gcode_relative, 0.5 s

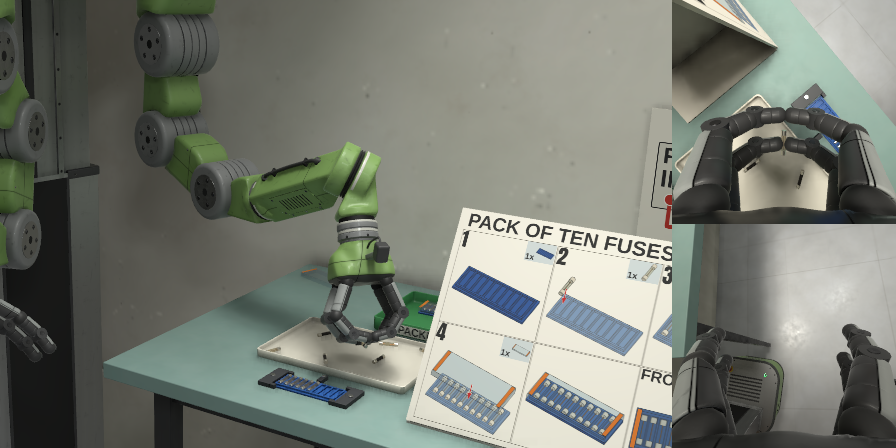R 321 -320 56, 53 20 -82, 15 -98 -13, 126, tips 18 -74 147, 18 74 147, -18 74 147, -18 -74 147. L 612 87 62, 36 -25 -90, -52 -85 3, 0, tips 18 7 130, 18 -6 130, -18 -8 130, -18 9 130. Base. Camera 1387 -953 590, -61 75 -26, 77 64 4

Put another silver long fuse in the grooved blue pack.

T2 G91 G1 X-7.0 Y-49.1 Z0.3 A-1.3 B-2.0 C-19.9 S0.0
